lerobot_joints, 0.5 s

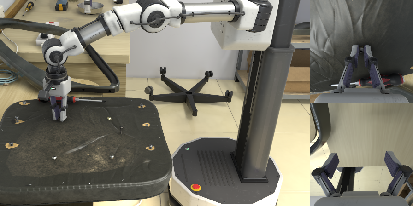R joints 127 0 67 0 -60 0, 679 -248 239, 0 0 -100, 0 -100 0, 96. L joints 99 17 32 -3 -66 56, 720 441 92, 0 0 -100, 95 -31 0, 12. Torso joints 599. Camera 516 1561 767, -8 -87 -49, -100 6 5
{"right_j1.pos": 126.8, "right_j2.pos": 0.0, "right_j3.pos": 67.0, "right_j4.pos": -0.1, "right_j5.pos": -59.7, "right_j6.pos": 0.1, "right_grip.pos": 100, "left_j1.pos": 98.6, "left_j2.pos": 17.1, "left_j3.pos": 32.3, "left_j4.pos": -2.7, "left_j5.pos": -65.7, "left_j6.pos": 56.1, "left_grip.pos": 13, "t1.pos": 598.6}

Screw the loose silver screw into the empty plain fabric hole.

{"right_j1.pos": 126.8, "right_j2.pos": 0.0, "right_j3.pos": 66.9, "right_j4.pos": -0.1, "right_j5.pos": -59.7, "right_j6.pos": 0.1, "right_grip.pos": 100, "left_j1.pos": 98.5, "left_j2.pos": 17.0, "left_j3.pos": 32.2, "left_j4.pos": -2.7, "left_j5.pos": -65.8, "left_j6.pos": -11.9, "left_grip.pos": 8, "t1.pos": 598.5}
